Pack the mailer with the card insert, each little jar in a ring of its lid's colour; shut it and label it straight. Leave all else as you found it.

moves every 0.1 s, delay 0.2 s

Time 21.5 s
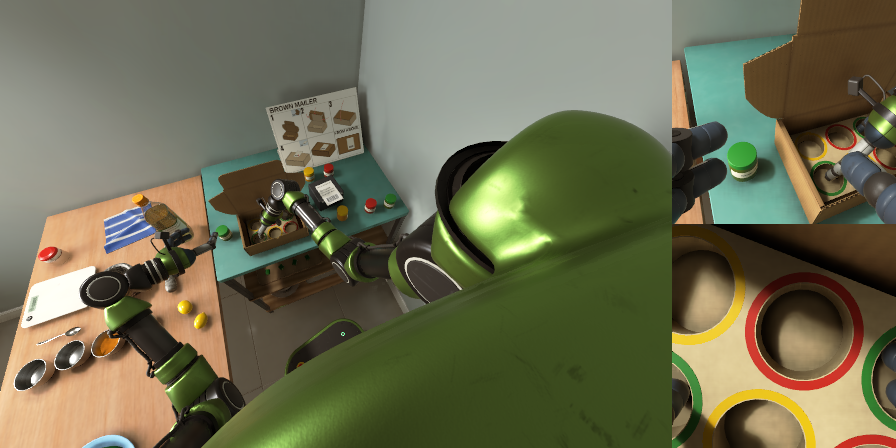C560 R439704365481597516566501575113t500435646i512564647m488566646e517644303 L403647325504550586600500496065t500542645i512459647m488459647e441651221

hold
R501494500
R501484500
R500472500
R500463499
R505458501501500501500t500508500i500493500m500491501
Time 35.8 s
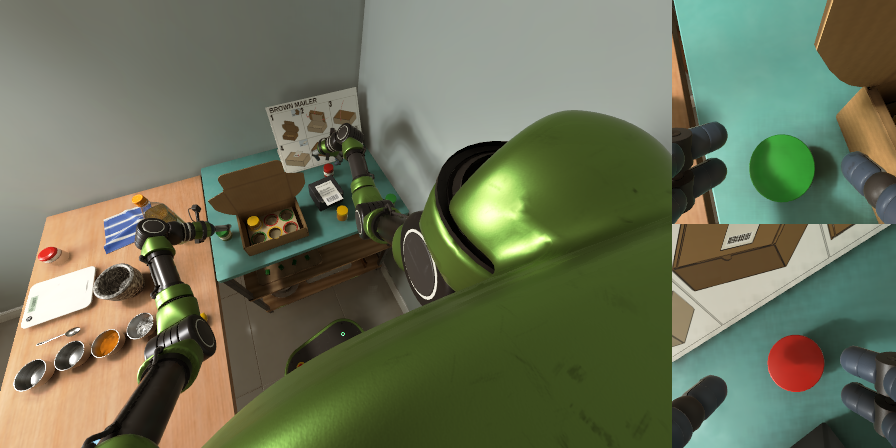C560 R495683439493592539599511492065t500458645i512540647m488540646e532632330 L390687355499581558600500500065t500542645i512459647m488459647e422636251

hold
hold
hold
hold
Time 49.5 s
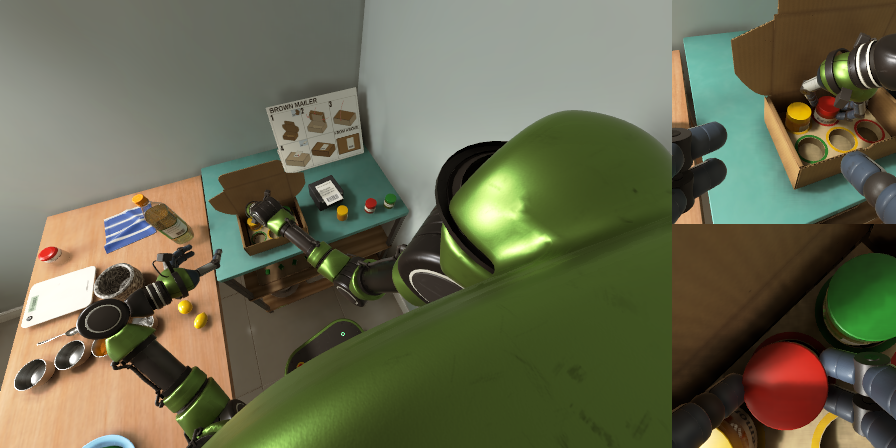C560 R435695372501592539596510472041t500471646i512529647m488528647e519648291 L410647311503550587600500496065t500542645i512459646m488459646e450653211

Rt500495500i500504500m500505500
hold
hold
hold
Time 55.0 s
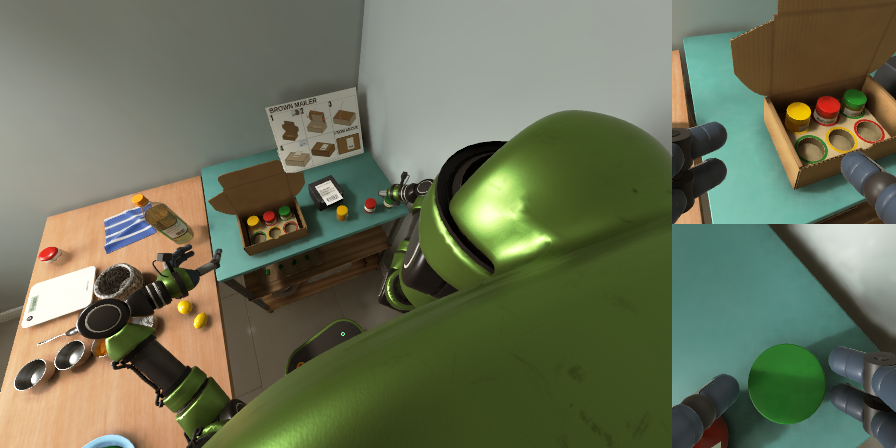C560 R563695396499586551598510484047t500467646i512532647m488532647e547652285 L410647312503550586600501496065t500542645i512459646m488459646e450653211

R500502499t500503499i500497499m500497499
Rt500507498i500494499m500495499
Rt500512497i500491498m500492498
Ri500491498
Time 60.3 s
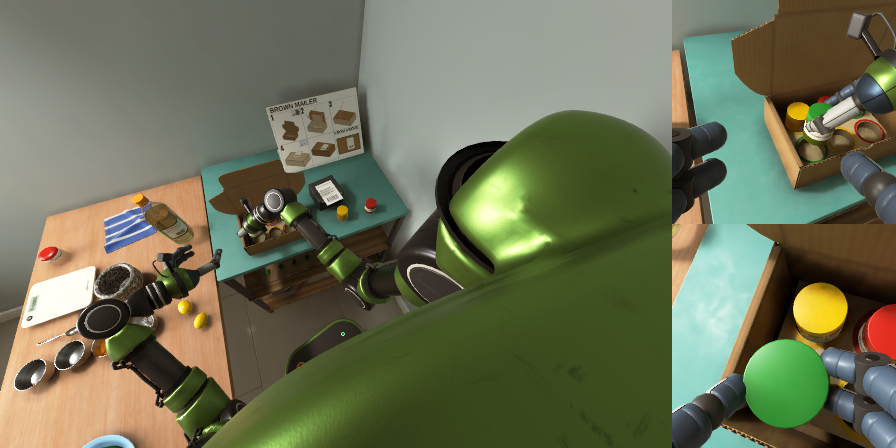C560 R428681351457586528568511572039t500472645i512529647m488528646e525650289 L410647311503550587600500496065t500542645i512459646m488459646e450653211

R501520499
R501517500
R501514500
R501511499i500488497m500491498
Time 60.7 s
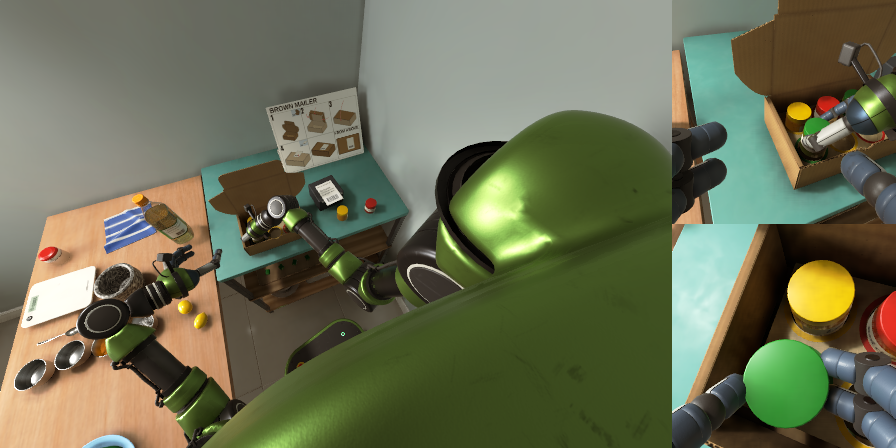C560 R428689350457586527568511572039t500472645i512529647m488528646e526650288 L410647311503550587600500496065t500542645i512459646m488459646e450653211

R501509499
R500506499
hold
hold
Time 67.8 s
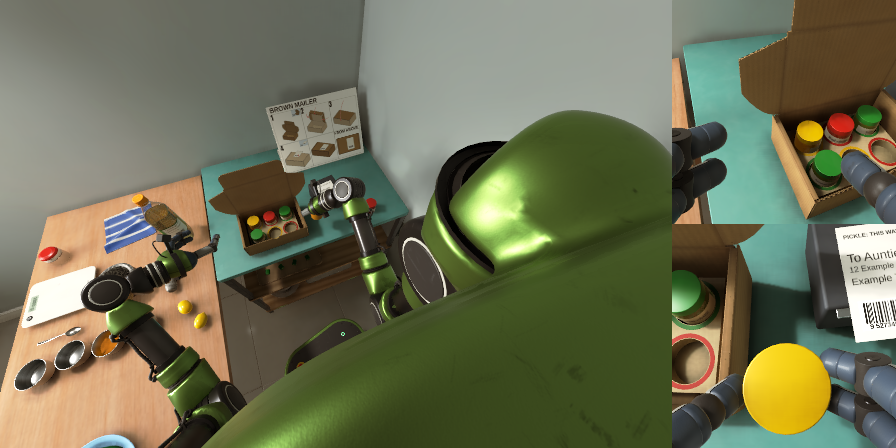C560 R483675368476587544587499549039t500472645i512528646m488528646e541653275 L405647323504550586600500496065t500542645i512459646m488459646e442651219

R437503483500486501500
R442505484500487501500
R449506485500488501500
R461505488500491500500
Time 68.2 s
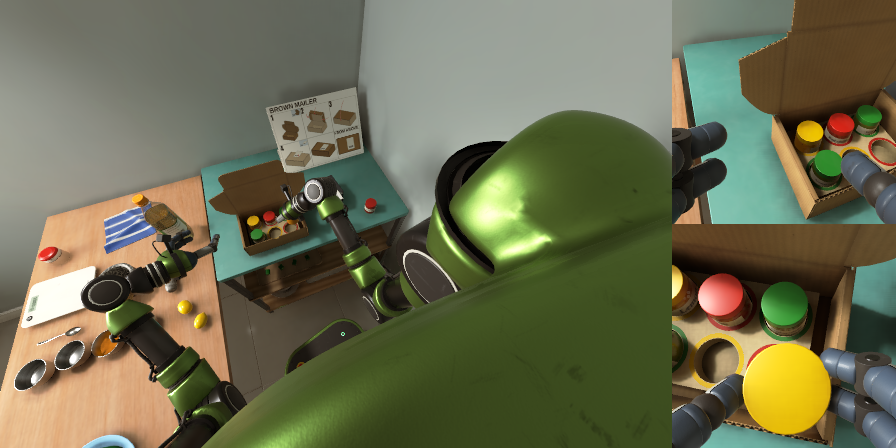C560 R460675362469587539578499563039t500472645i512528646m488528646e536652282 L405647323504550586600500496065t500542645i512459646m488459646e442651219

R473503492500494500500
R486501496
R495500498500498501500
hold
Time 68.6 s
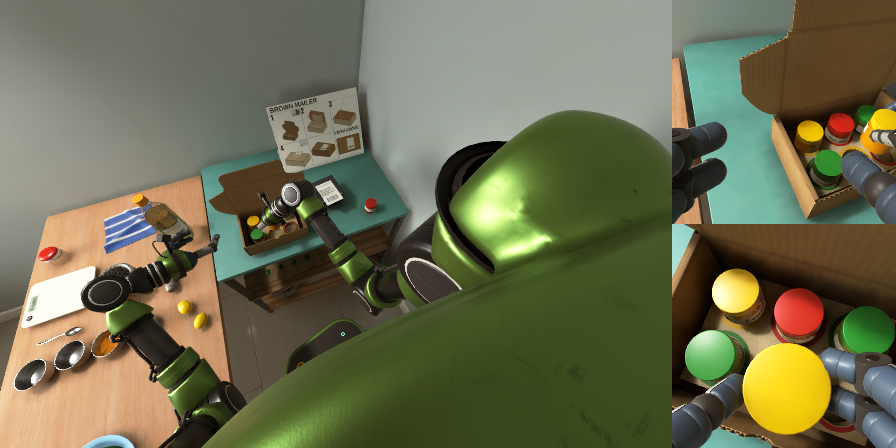C560 R444677357465587535570499571039t500472645i512528646m488528646e531651287 L405647323504550586600500496065t500542645i512459646m488459646e442651219

hold
hold
hold
hold
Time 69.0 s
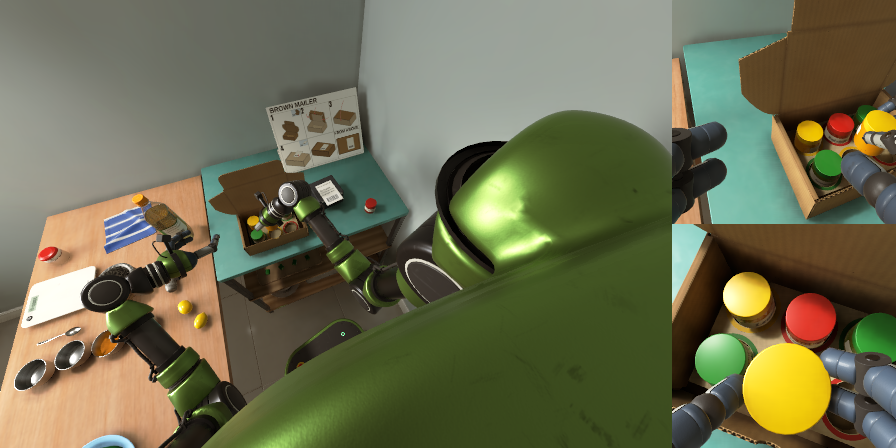C560 R443677357464587535569500573039t500472645i512528646m488528646e530651287 L405647323504550586600500496065t500542645i512459646m488459646e442651219

hold
R502499499
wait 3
R499506499
R499513499
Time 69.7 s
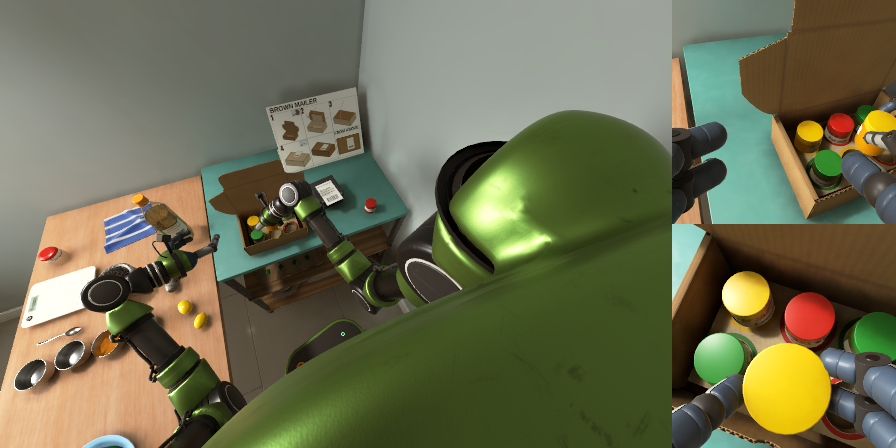C560 R443677357464587535569500573039t500472645i512528646m488528646e530651287 L405647323504550586600500496065t500542645i512459646m488459646e442651219

R499520499
R500523499
R500525499
R501524499
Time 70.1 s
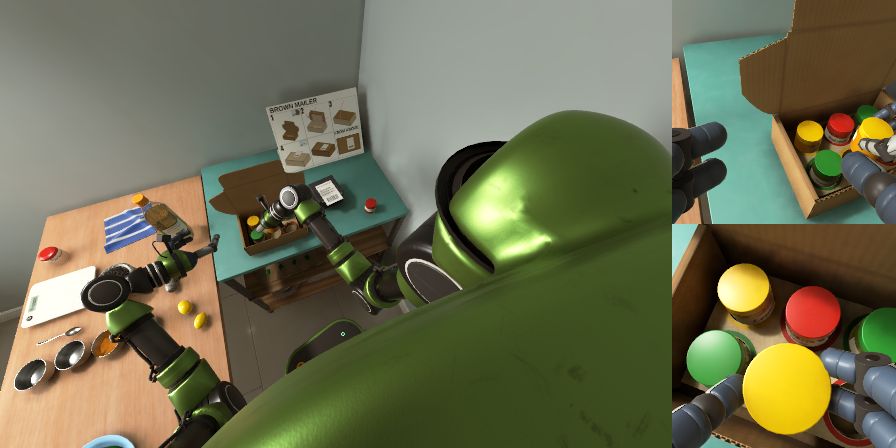C560 R442682357464587535569500573039t500472645i512528646m488528646e530651287 L405647323504550586600500496065t500542645i512459646m488459646e442651219

R501520499
R501517499
R501514499
R501511500
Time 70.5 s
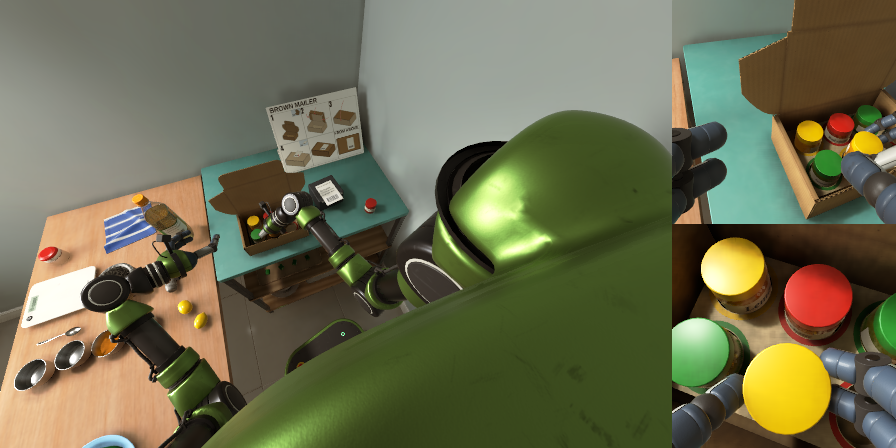C560 R442691357464587535569500573039t500472645i512528646m488528646e531651286 L405647323504550586600500496065t500542645i512459646m488459646e442651219

R501509500
R501506499
R500503499
hold
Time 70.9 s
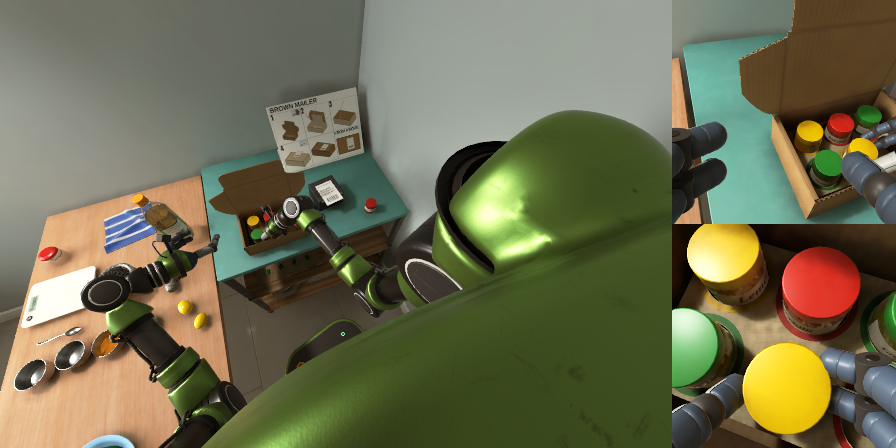C560 R442695357464587535569500573039t500472645i512528646m488528646e532651285 L405647323504550586600500496065t500542645i512459646m488459646e442651219

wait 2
R501500499t500506499i500495499m500495499
Rt500499500i500499500m500499500
Rt500498500i500502500m500502500
Rt500498500i500503500m500503500
Rt500497500i500504500m500504500
Rt500497500m500504500
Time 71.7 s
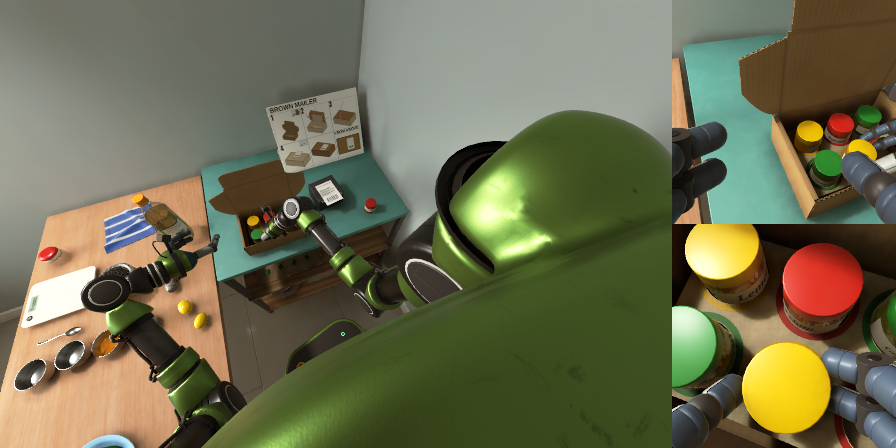C560 R442696357464587535569500573043t500470645i512531646m488530646e532651285 L405647323504550586600500496065t500542645i512459646m488459646e442651219

Rt500497500
Rt500497500i500502500
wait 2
R500494500
R500484500t500499501
R503473501500501500500t500493501i500507500m500507500
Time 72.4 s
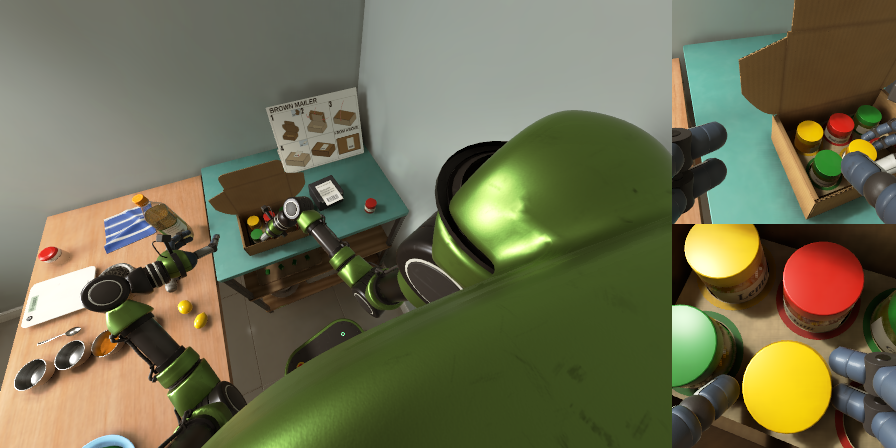C560 R442696357464587535569500573051t500465645i512534646m488534646e532651285 L405647323504550586600500496065t500542645i512459646m488459646e442651219

R507465501499502500500
R518464505498506499500
R534468511497511498500
R548475517496515497500t500499500
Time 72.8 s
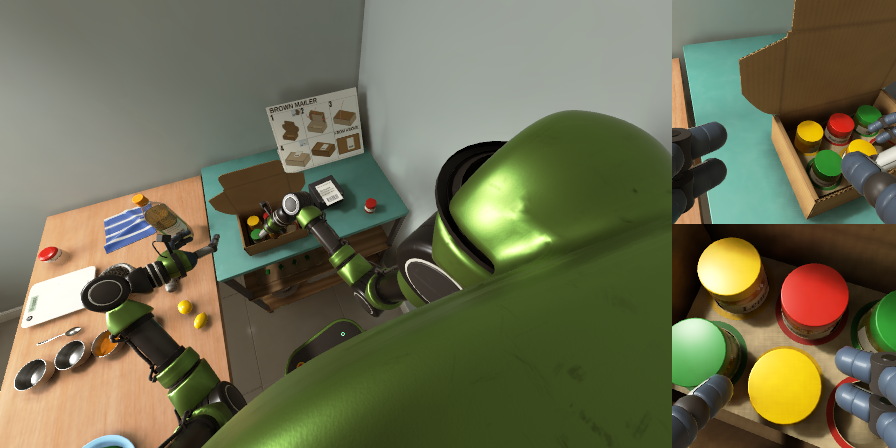C560 R443688357464587535569500572061t500460646i512539646m488538646e532651286 L405647323504550586600500496065t500542645i512459646m488459646e442651219

R557482520496517496500
R560488520496517496500
R560492520496517496500
R561495521496516496500
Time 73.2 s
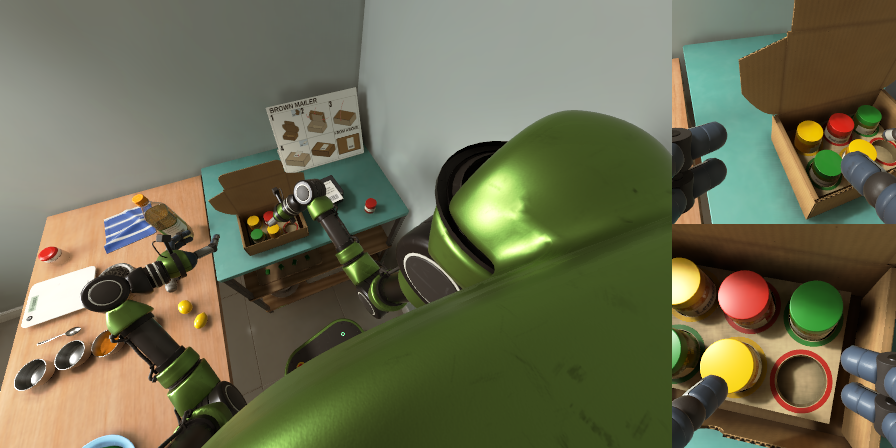C560 R458679363472589536580501560065t500458646i512541646m488541646e535652284 L405647323504550586600500496065t500542645i512459646m488459646e442651219

R561497521496515496500
R561499521496515496500
R561500520497515496500
R561502520497516496500
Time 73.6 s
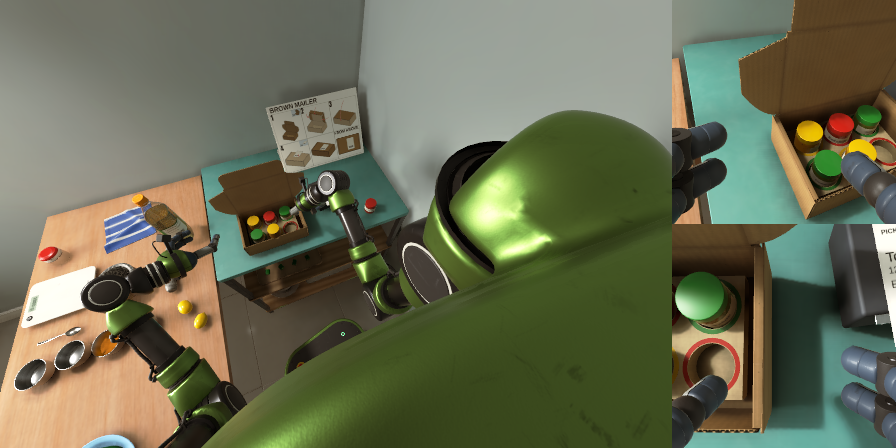C560 R480676370483592535590500543065t500458646i512541646m488541646e538652283 L405647323504550586600500496065t500542645i512459646m488459646e442651219

R562503520497516496500
R561504520496515496500
R561505520496515496500
R560507520496516496500
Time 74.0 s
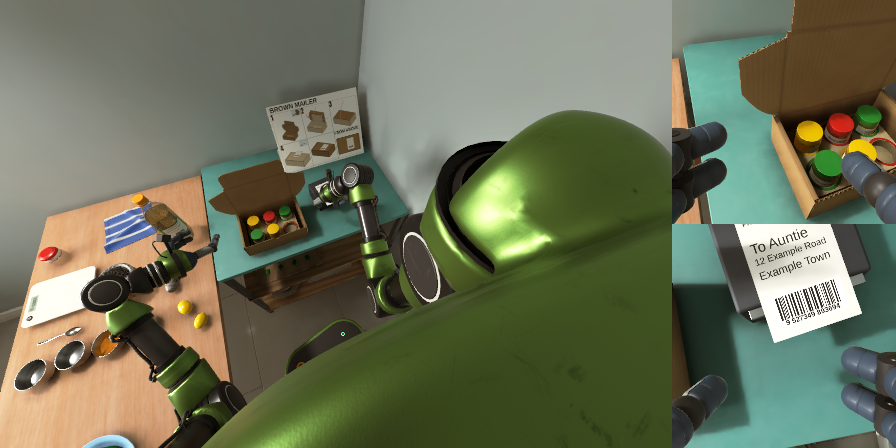C560 R502677378494594534597498525065t500458646i512541646m488541646e540652283 L405647323504550586600500496065t500542645i512459646m488459646e442651219

R560510520496517496500
R557513518496516496500
R551517516496515496500
R541517512497513496500
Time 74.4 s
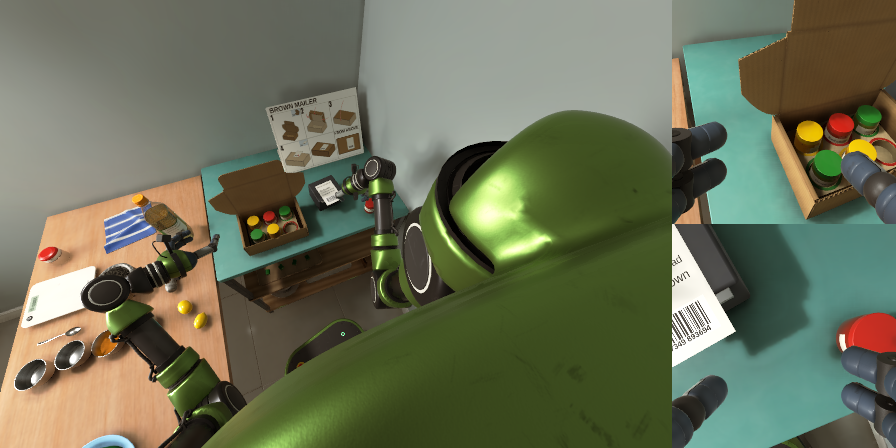C560 R523680385503596529600494506065t500458646i512541646m488541646e542651288 L405647323504550586600500496065t500542645i512459646m488459646e442651219

R529514509498510497500
R517509505499506498500
R508504502500503499500
hold
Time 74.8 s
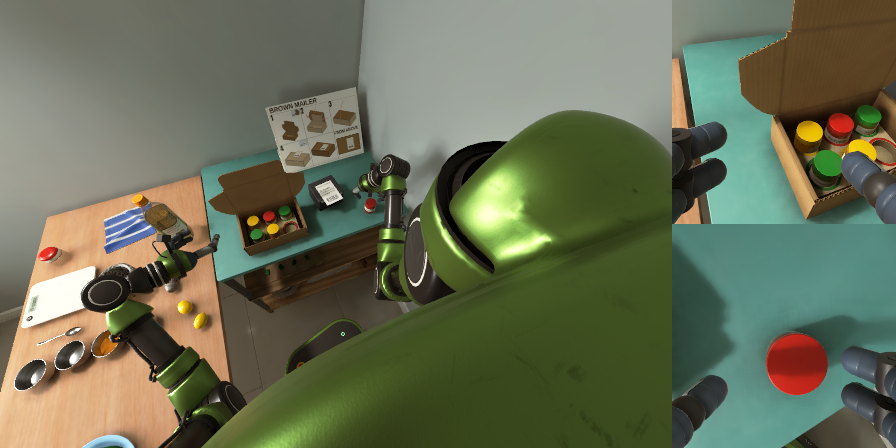C560 R540686390512597523599490489065t500458646i512541646m488541646e544651292 L405647323504550586600500496065t500542645i512459646m488459646e442651219

hold
hold
hold
hold
hold
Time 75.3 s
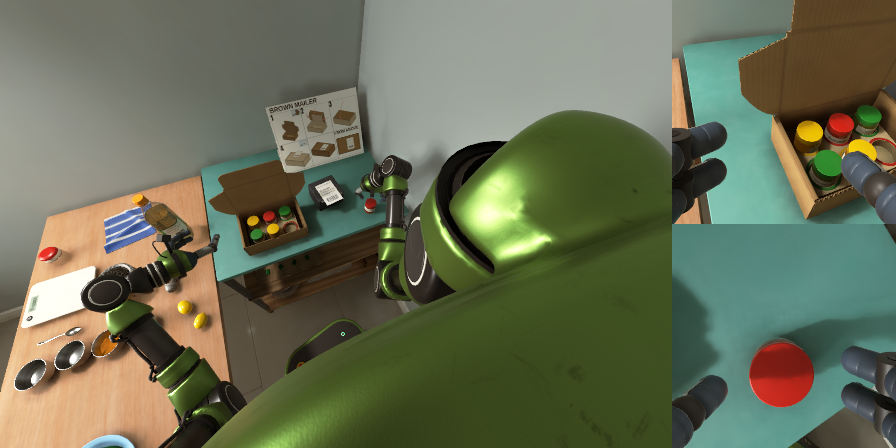C560 R541687391513597522599490488065t500458646i512541646m488541646e544651292 L405647323504550586600500496065t500542645i512459646m488459646e442651219

R499499499
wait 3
R501504498
R501510497
R501515497
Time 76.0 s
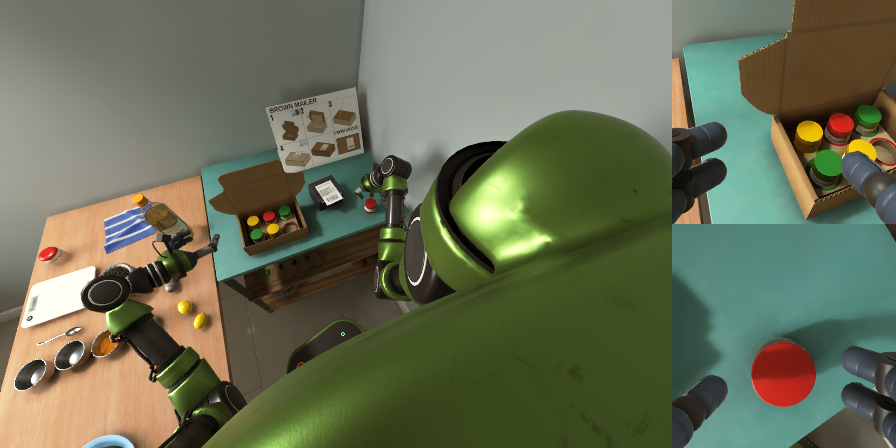C560 R541687391513597523599490488065t500458646i512541646m488541646e544651292 L405647323504550586600500496065t500542645i512459646m488459646e442651219

R501517497t500504500i500496500m500496500
R501517498t500512500i500488500m500488500
R501515498t500512500i500488500m500488500
R500512499t500504499i500497500m500497500
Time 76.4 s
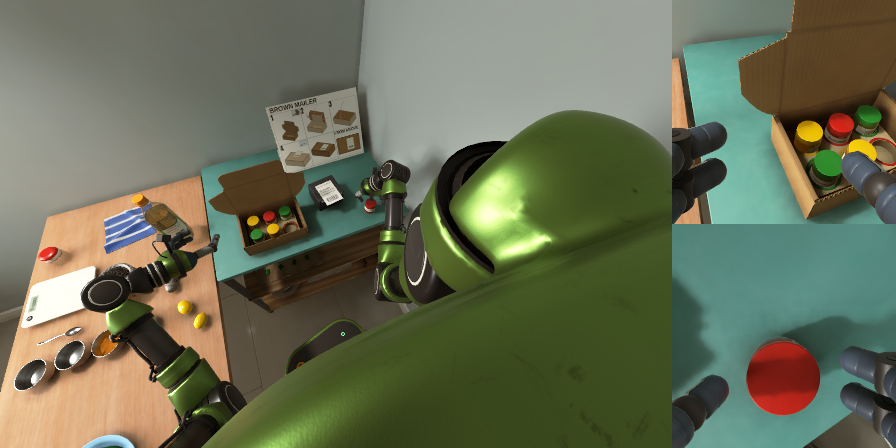C560 R541693390513597522599490488061t500460646i512539646m488539646e544651291 L405647323504550586600500496065t500542645i512459646m488459646e442651219

R500509499t500505499i500497500m500497500
R500505499t500509498i500493499m500493499
Rt500514497i500489498m500489498
hold
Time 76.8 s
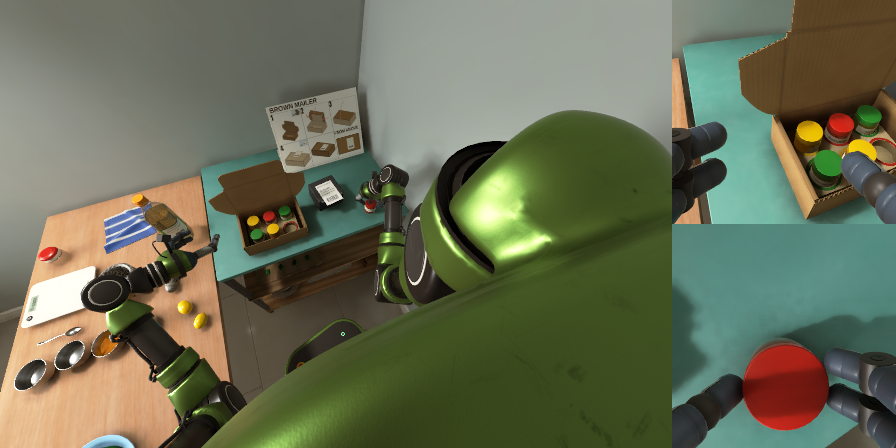C560 R541697390513597522599490488041t500471645i512530646m488530646e544651290 L405647323504550586600500496065t500542645i512459646m488459646e442651219

Rt500512497i500490498m500490498
Ri500489498
R500498499
R500490499i500490498
R500481499
R496469498
R489463496
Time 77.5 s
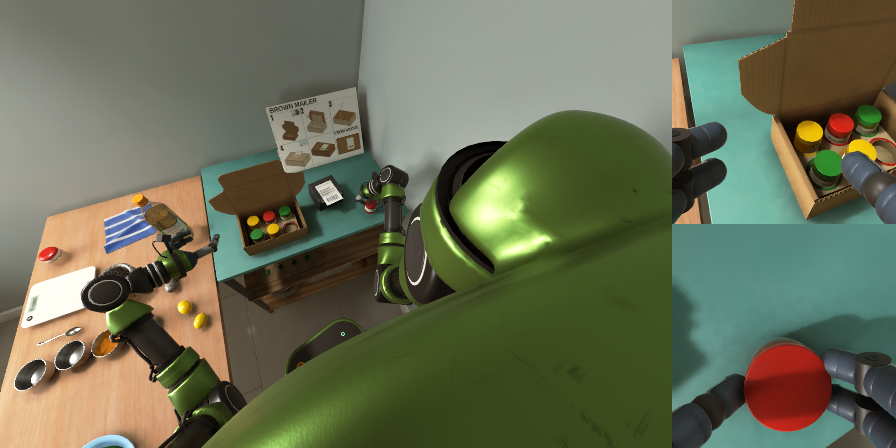C560 R541697390513597522599490488039t500472645i512529646m488528646e544651290 L405647323504550586600500496065t500542645i512459646m488459646e442651219

R474463491500501500500
R460467487
R449474483500501499500
R444478482
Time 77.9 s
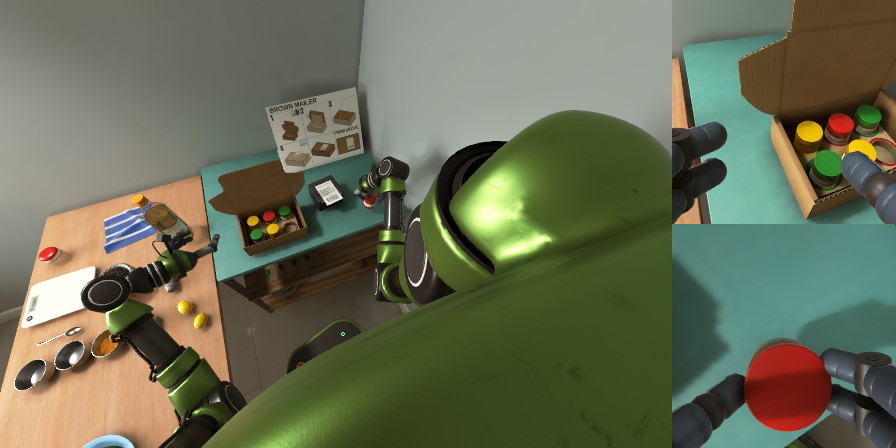C560 R538685389513597523599490487039t500472645i512529646m488528646e543651290 L405647323504550586600500496065t500542645i512459646m488459646e442651219

R443483481500501500500
R442486481
R442489480500501501500
R442490480
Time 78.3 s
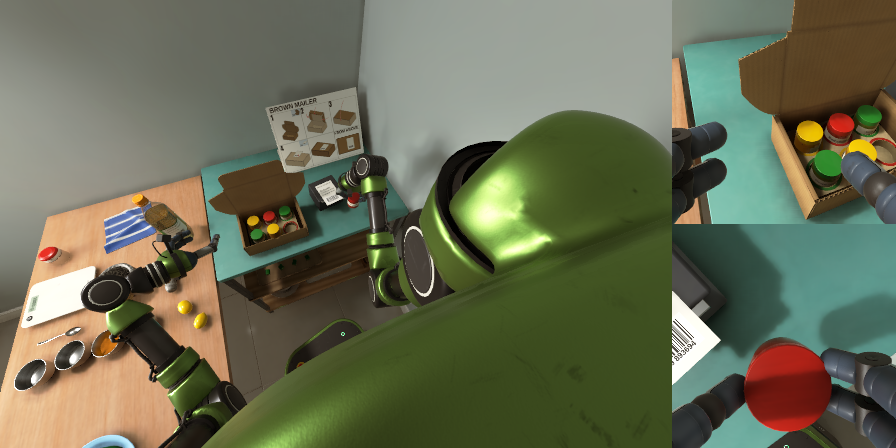C560 R519677383514596522598488486039t500472645i512529646m488528646e540651288 L405647323504550586600500496065t500542645i512459646m488459646e442651219

R442492480
R441493481
R441495480500501501500
R441497480
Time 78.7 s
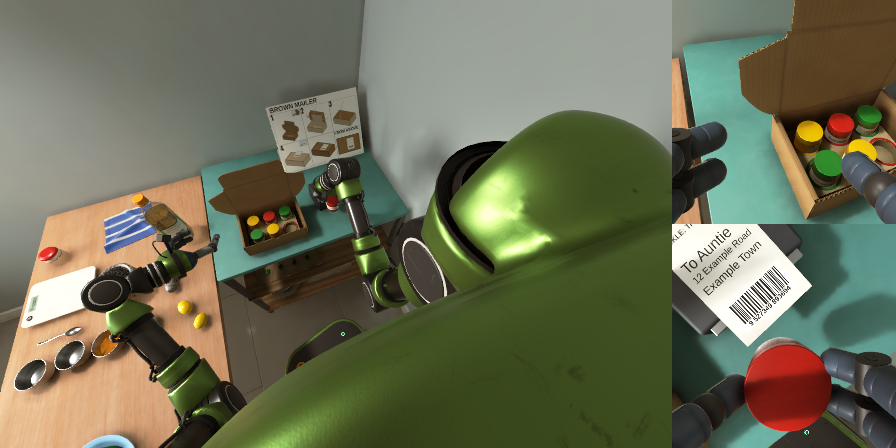C560 R498674376514596522598489485039t500472645i512529646m488528646e537651287 L405647323504550586600500496065t500542645i512459646m488459646e442651219

R441500480
R442503481
R448505483
R456507485
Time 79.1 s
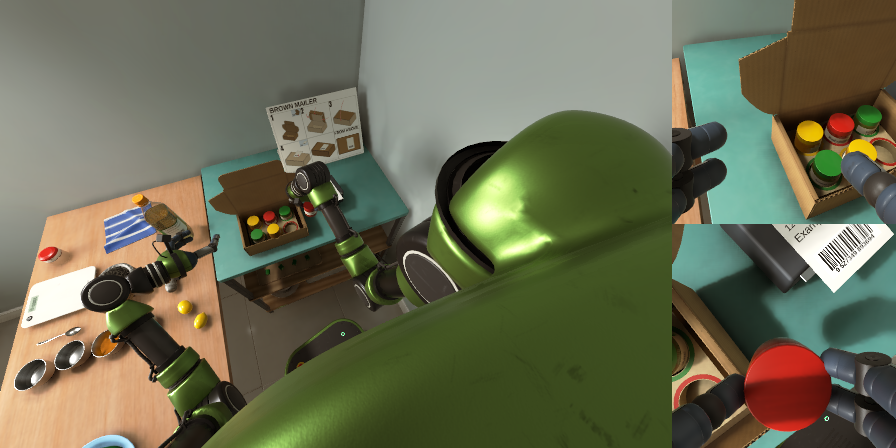C560 R476673370515596522598489484039t500472645i512529646m488528646e531651289 L405647323504550586600500496065t500542645i512459646m488459646e442651219

R468507489
R479505492
R490503495500501500500
hold
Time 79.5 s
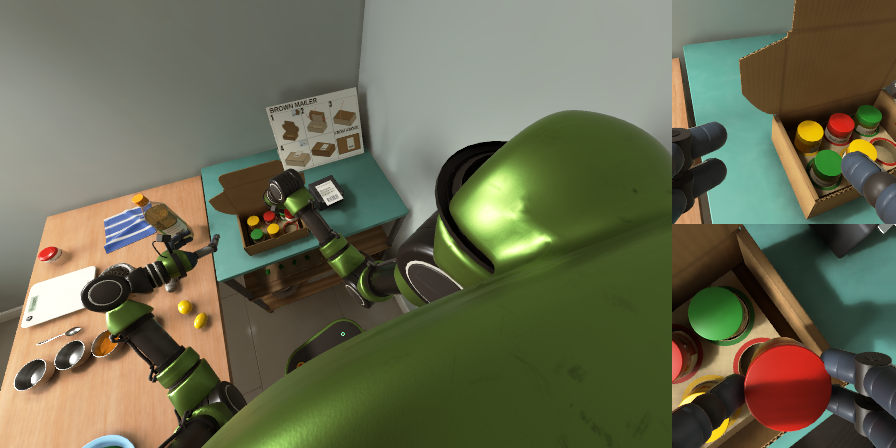C560 R460676364514596522598489484039t500472645i512529646m488528646e525649291 L405647323504550586600500496065t500542645i512459646m488459646e442651219

hold
hold
hold
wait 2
R501499500
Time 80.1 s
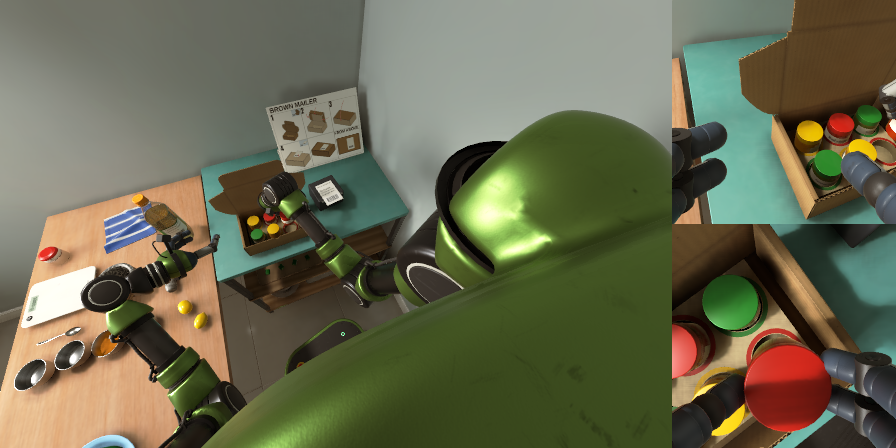C560 R457677363515596522598489483039t500472645i512529646m488528646e524649291 L405647323504550586600500496065t500542645i512459646m488459646e442651219

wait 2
R501505499
R500512499
R500520498
R500524499
R501526499
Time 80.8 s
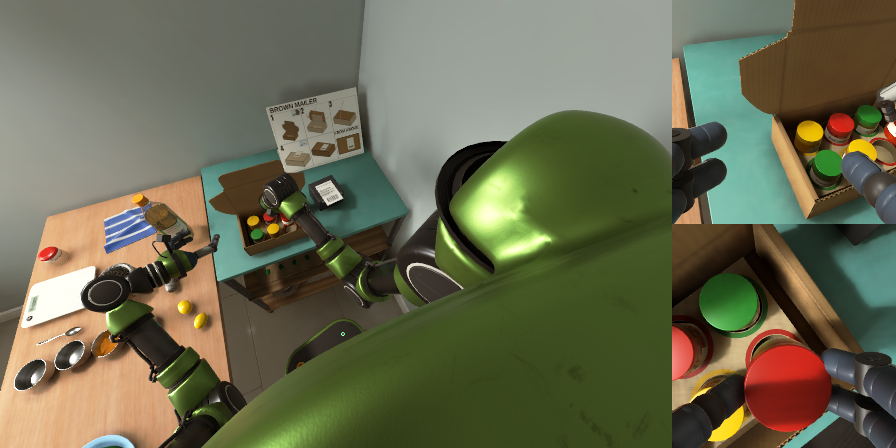C560 R457680363515596522598489483039t500472645i512529646m488528646e525649290 L405647323504550586600500496065t500542645i512459646m488459646e442651219

R501524499
R501521499
R501517499
R501514499
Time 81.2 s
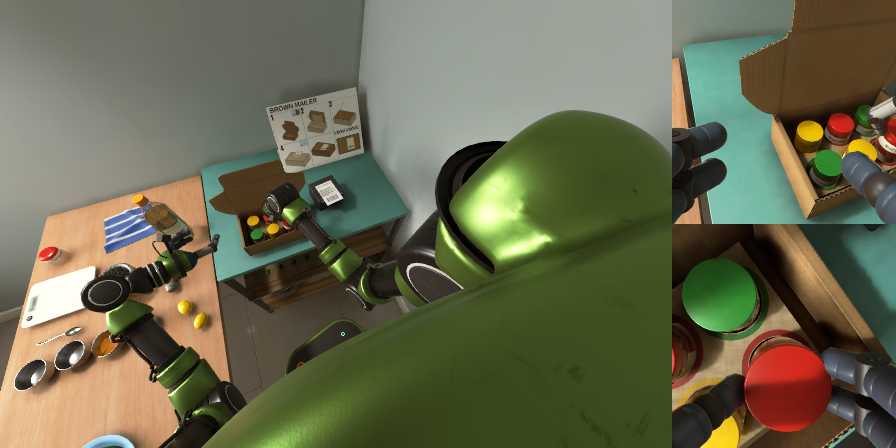C560 R457689363515596522598489483039t500472645i512529646m488528646e526650289 L405647323504550586600500496065t500542645i512459646m488459646e442651219

R500511499
R500509499
R500506499
R501504499
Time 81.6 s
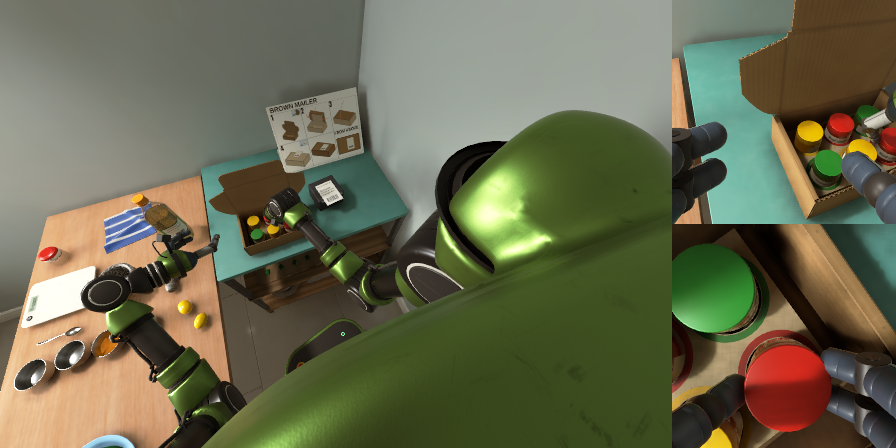C560 R457694363515596522598489483039t500472645i512529646m488528646e527650288 L405647323504550586600500496065t500542645i512459646m488459646e442651219

hold
hold
Rt500509498i500492498m500493499 L503498502500501503500t500496500i500504500m500504500
Rt500503500i500497500m500497500 L506496506499502507500t500488500i500512500m500512500
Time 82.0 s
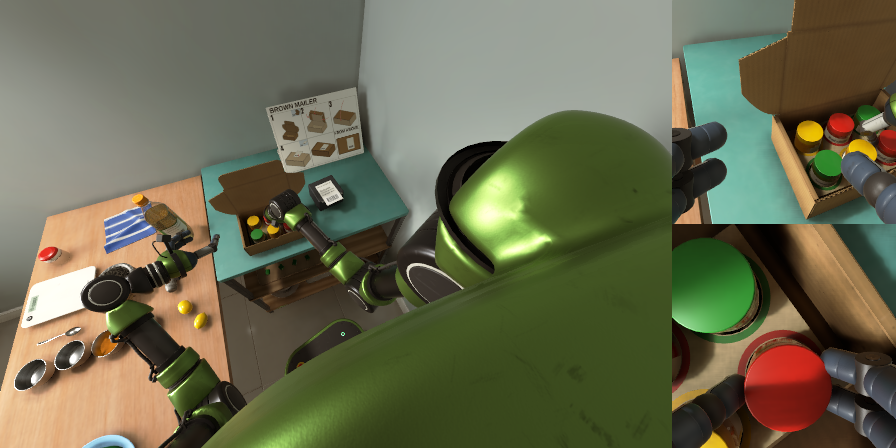C560 R457696363515596522598489483039t500472645i512529646m488528646e527650288 L405647323504550586600500496065t500542645i512459646m488459646e442651219

Rt500499500i500501500m500501500 L510494512498504511500t500488500i500512500m500512500
R501498500t500498500i500502500m500502500 L513493517498505515500t500488500i500512500m500512500
R501491500t500497500i500503500m500503500 L515492522498506518500t500498500i500502500m500502500
R501480500501499501500t500500499i500500499m500500499 L516491525497506520500t500494498i500505499m500505499
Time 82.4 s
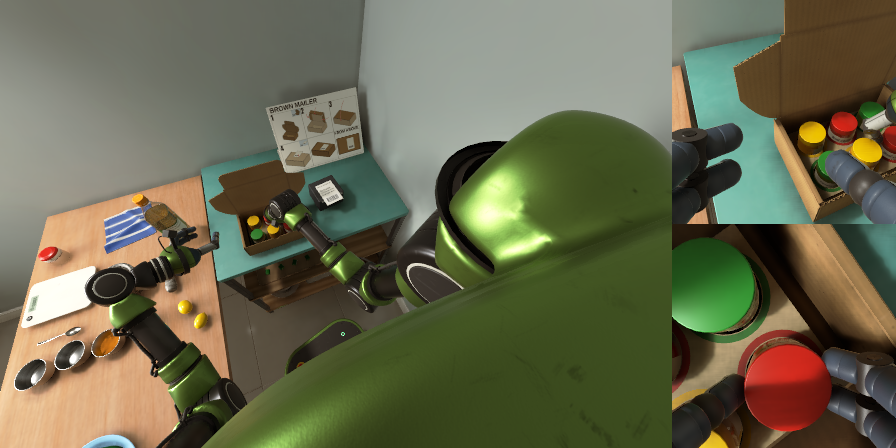C560 R457695363515596522598489483043t500470645i512530647m488530646e527650288 L408646327501552585599512492041t500530646i512471647m488471647e441651222

R502470501502498501500t500497500i500503500m500503500 L516491525497506521500t500498500i500501500m500501500
R504465502503495502500t500496500 L516491525497506521500t500495499i500504499m500504499
R508469506505491504500t500496501 L516491525497506521500t500499501i500502501m500502501
R511476510508486505500 L517491526497506521500t500498500i500502500m500502500
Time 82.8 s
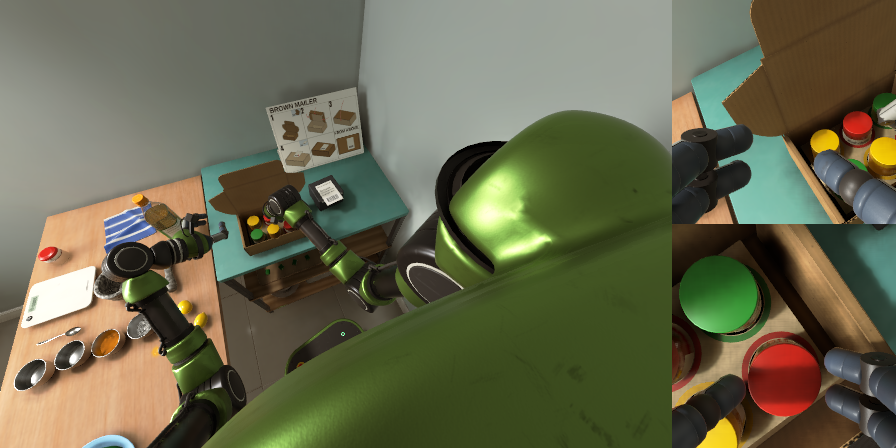C560 R457688364513596524598490485046t500468645i512532646m488532646e527650288 L412644335495554584593533485035t500526645i512474646m488474646e440650227

R514483514510484506500 L517492526497506521500t500493498i500505499m500505499
R516486516511483507500 L517492525497506520500t500498500i500502500m500502500
R517488517511483507500 L517492526497506520500t500495499i500504499m500504499
R517489518511482507500 L517492526497506521500t500504502i500499501m500499501
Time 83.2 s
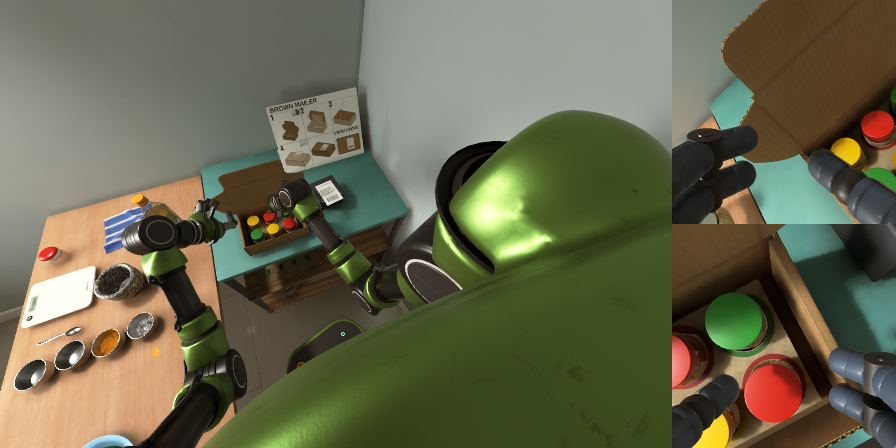C560 R460680368502594534600497501051t500465645i512534647m488533646e530651286 L418641345487555582580555476026t500521644i512478646m488478646e440648235

R518490518511482507500 L517492525497506521500
R518490519512482507500 L517492525497505521500t500504501
R518491519512483507500 L517492525498505521500
R517492519512483507500 L517493525498506521500
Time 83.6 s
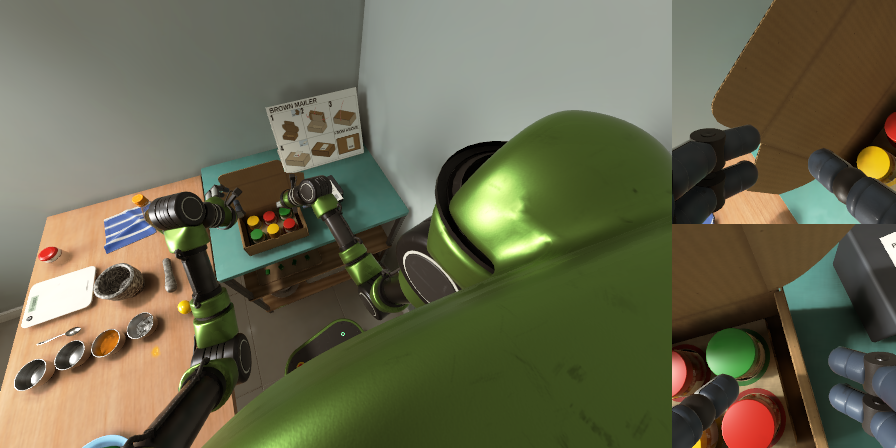C560 R467676376483587546596505526051t500465646i512534647m488533646e536652283 L424638355478554582559574468029t500524646i512478647m488478647e443644246

R516492520512483508500 L516493525498506521500
R516492520512483508500 L516493525498506520500
R515492521512483507500 L515494523498505519500
R514493520512483507500 L514494519498504517500
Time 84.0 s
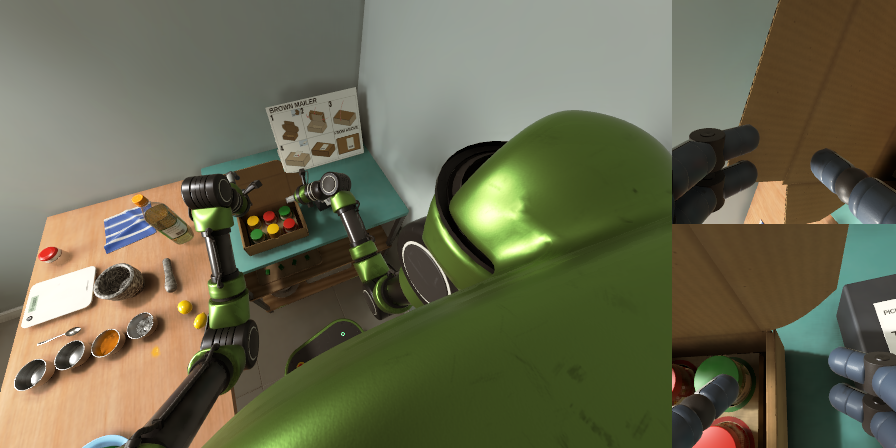C560 R472673383464577553588509547051t500465646i512534647m488533646e538652284 L429636365471549582536585462030t500524646i512478647m488478647e447641254

R512493520512484507500 L511495514499503513500
R511493520513484507500 L507497509500502508500
R509492520513484507500 L503498504500501504500
R508493520513484507500 L501498501500501502500
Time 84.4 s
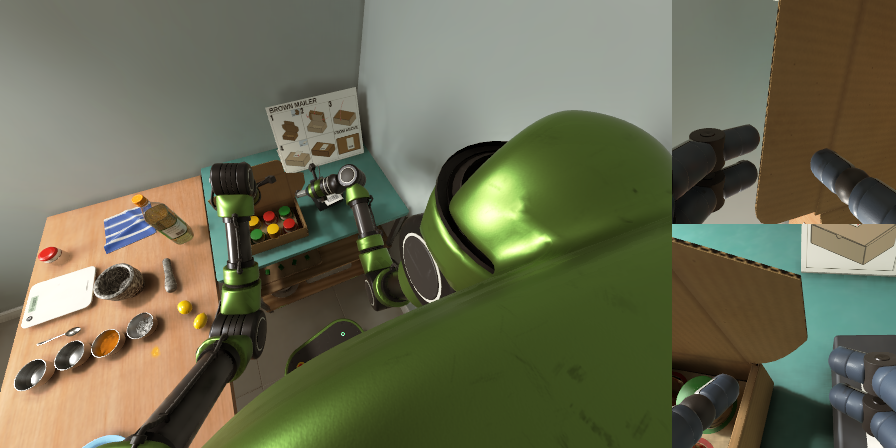C560 R476671390449567554577508563051t500465646i512534647m488533646e538651287 L433634371466545582520589459030t500524646i512478647m488478647e451638258

R507493518512485507500
R506494516510487507500
R504495512508490505500
R503496508506493503500
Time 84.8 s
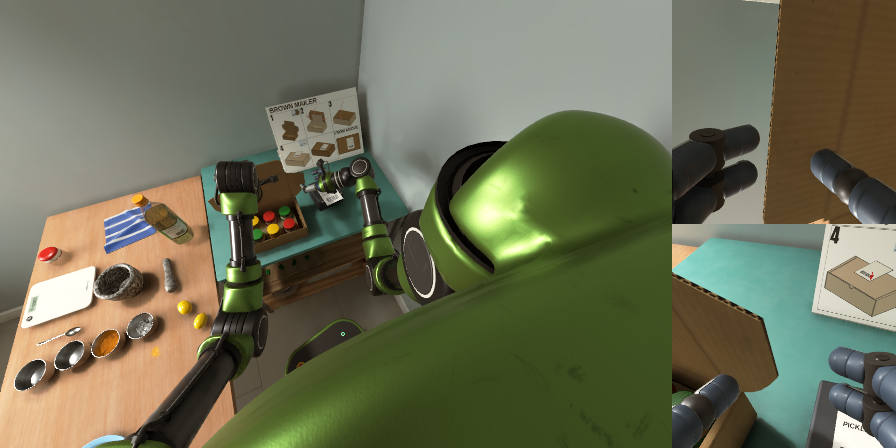C560 R478668397433553552563503577051t500465646i512534647m488533646e539650295 L434634372466545583517590459030t500524646i512478647m488478647e451638259

hold
hold
hold
R500499499500500500500
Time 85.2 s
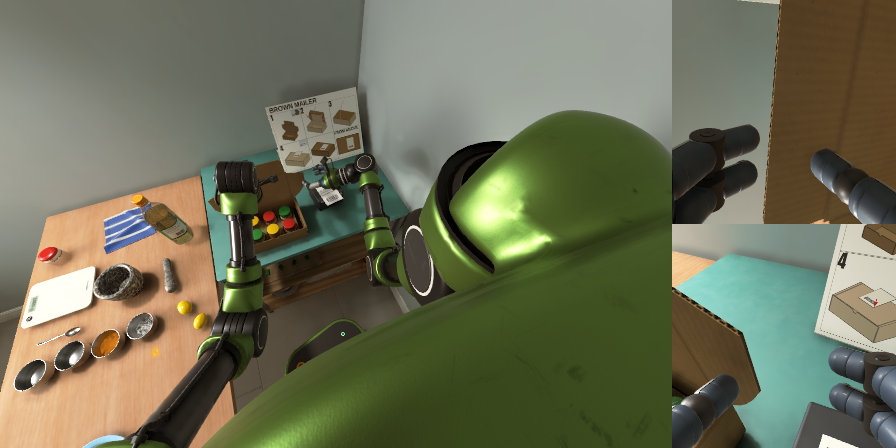C560 R479667400427547550556500583051t500465646i512534647m488533646e539648301 L434634372466545583517590459030t500524646i512478647m488478647e451638259

hold
L499500498
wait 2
L499499498
hold
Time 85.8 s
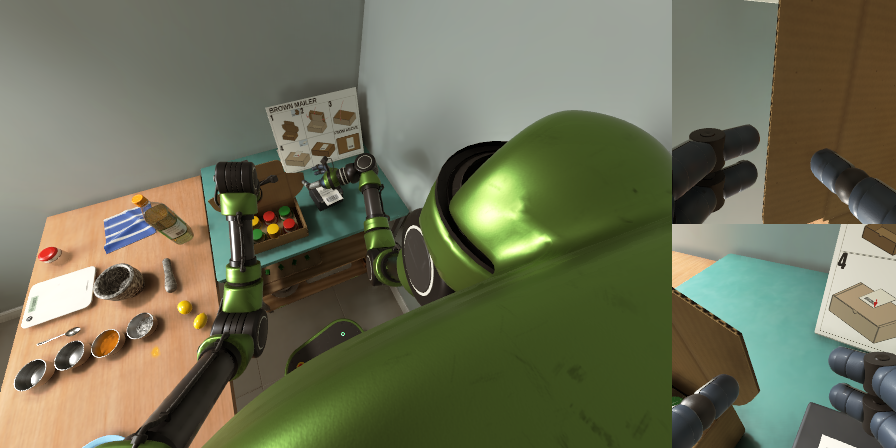C560 R479667400427547550556500583051t500465646i512534647m488533646e539648301 L434634372466545583517590459030t500524646i512478647m488478647e451638258

hold
hold
L496500510499500499500
L492503520498500499500
L491506523498499499500
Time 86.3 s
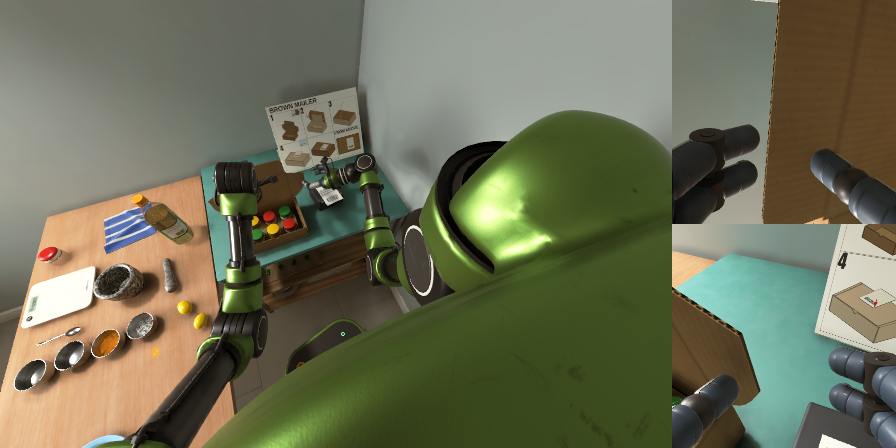C560 R479667400427547550556500583051t500465646i512534647m488533646e539648301 L433634372466545583517589459030t500524646i512478647m488478647e451638258

L493510518498500499500t500499500
L496517509
L498523502i500501500m500501500
L499520498502500501500t500499500
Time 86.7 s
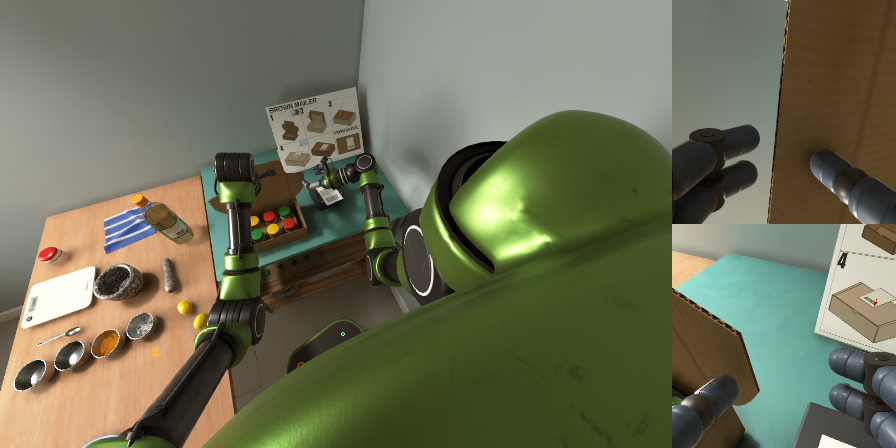C560 R479667400427547550556500583051t500465646i512534647m488533646e539648301 L431637379466547581518588456029t500524646i512478647m488478647e450634264

L500513496504500502500
L501506495509500503500t500496499i500503499m500503499
L502504494514500505500t500493497i500506498m500506498
L503503492518500507500t500490496i500509497m500509497
